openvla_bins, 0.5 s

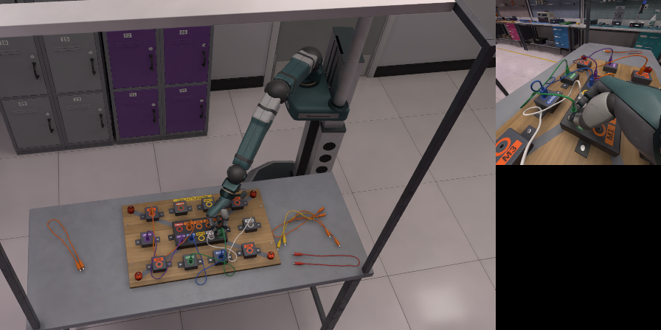R -106 261 2094, 19 95 26, -95 25 -21, 0, tips 17 36 124, 16 57 124, 6 45 63. Base. Camera 1846, 10 -63 -77

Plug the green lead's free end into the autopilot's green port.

129 124 122 128 128 128 0 127 107 136 125 147 136 128 128 128 128 128 128
